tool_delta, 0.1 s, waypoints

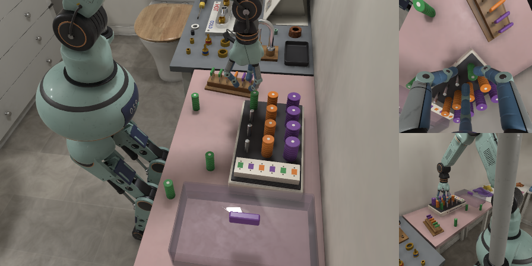R 94 665 806, 1 100 1, 100 -1 8, 35, tips 0 -25 146, 22 13 147, -22 13 146. Base. Camera 814, -5 74 67, 100 7 0

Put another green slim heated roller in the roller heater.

R536412524502499500501t500500500i501501500m500500500 B500500500
